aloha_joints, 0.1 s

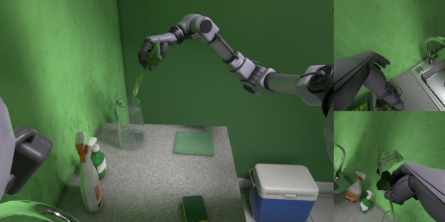R joints 39 62 106 86 -69 5, 566 -417 1303, 36 37 -86, 83 28 47, 10, tips 13 35 124, 22 62 125, 5 58 125, -12 43 56, -28 40 50. L joints -22 145 69 -23 49 164, 592 425 1384, 0 0 -100, -100 0 0, 96, tips 15 12 123, 26 -105 124, 5 -106 125, -16 -106 122, -40 -102 103. Torso joints 497. Camera 422 448 1608, 8 -87 -49, -100 -8 -2
[-0.387, 2.531, 1.205, -0.398, 0.861, 2.868, 1.00, 0.015, 0.012, 0.123, 0.026, -0.105, 0.124, 0.005, -0.106, 0.125, -0.016, -0.106, 0.122, -0.040, -0.102, 0.103, 0.681, 1.079, 1.851, 1.493, -1.205, 0.092, 0.10, 0.013, 0.035, 0.124, 0.022, 0.062, 0.125, 0.005, 0.058, 0.125, -0.012, 0.043, 0.056, -0.028, 0.040, 0.050, 0.497]

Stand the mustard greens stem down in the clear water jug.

[-0.388, 2.531, 1.204, -0.397, 0.861, 2.867, 1.00, 0.015, 0.012, 0.123, 0.026, -0.105, 0.124, 0.005, -0.106, 0.125, -0.016, -0.106, 0.122, -0.040, -0.102, 0.103, 0.775, 0.947, 1.714, 1.439, -1.332, 0.053, 0.00, 0.015, 0.051, 0.118, 0.021, 0.053, 0.122, 0.005, 0.050, 0.121, -0.012, 0.044, 0.055, -0.027, 0.040, 0.051, 0.497]
